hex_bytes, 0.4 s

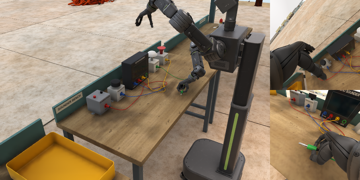R 318 946 1558, -17 91 -37, -91 0 42, 3, tips 14 27 90, 16 49 92, 5 37 55, -8 34 49, -18 33 45. L 53 437 1573, 0 100 0, 84 0 -55, 81, tips 13 10 103, 18 -89 104, 3 -90 105, -11 -90 102, -24 -88 86. Base. Camera 973, -2 50 86, 100 3 0

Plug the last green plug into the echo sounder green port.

8088007ED800800800FFF8008008008008008008008077EC80180C7F87FA80D7F2800800800800800800000800800800800800800800800800800800800800800800800800800
